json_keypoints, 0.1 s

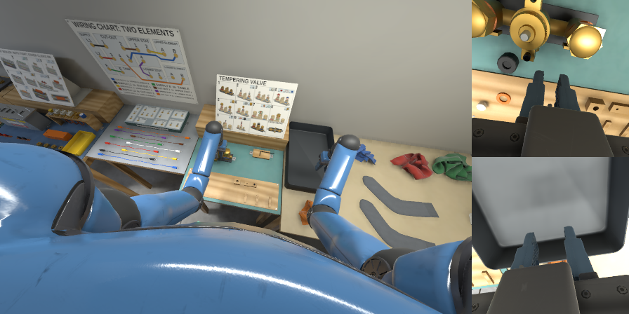R 530 -360 141, 0 0 -100, 0 -100 0, 36. L 527 194 111, 0 0 -100, 0 -100 0, 18. Base. Head 11 60. Camera 96 13 882, 49 9 -87, 19 -98 0
{"right": {"points": [530.5, -360.3, 261.4, 530.1, -332.4, 141.4, 530.1, -388.0, 141.3]}, "left": {"points": [527.5, 193.3, 230.6, 527.2, 174.4, 110.5, 527.2, 212.7, 110.6]}, "base": [0.0, 0.0, 0.000], "head": [0.188, 1.050]}

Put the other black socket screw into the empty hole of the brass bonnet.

{"right": {"points": [530.2, -360.7, 261.4, 529.9, -332.8, 141.4, 529.8, -388.4, 141.4]}, "left": {"points": [507.7, 148.0, 219.2, 507.6, 125.9, 99.2, 507.5, 170.1, 99.3]}, "base": [-0.1, -0.1, 0.000], "head": [0.187, 1.050]}
